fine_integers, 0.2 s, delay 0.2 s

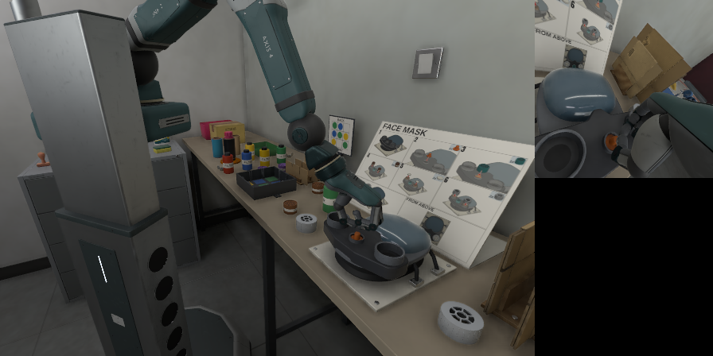R 32 -587 108, 3 -1 -100, -11 -99 0, 0, tips 17 37 106, 19 52 108, 7 43 74. Base. Camera -492 -613 420, 85 38 -36, 40 -92 -3
3246,-58660,10761,31302,-1730,417,0,1739,3723,10614,1905,5189,10806,665,4323,7357,0,0,0

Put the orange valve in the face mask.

3204,-58669,9902,31344,-1183,-13,0,1964,5505,9600,2261,3540,9711,673,4321,6873,7,0,1
